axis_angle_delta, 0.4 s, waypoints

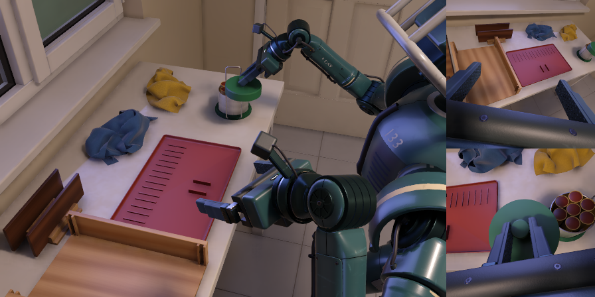R 517 -390 987, 68 12 -73, 18 -98 0, 24. L 347 259 1188, 75 -44 -50, -49 -87 4, 110. Base. Camera 202 749 1669, 25 -74 -62, -95 -32 0

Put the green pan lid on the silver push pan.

right position: 5.9 -10.0 -1.3; rotation: -0.51 -0.08 -0.86 0.1; gripper: 1.6
left position: 0.0 0.0 0.0
base: 0.0 0.0 0.0
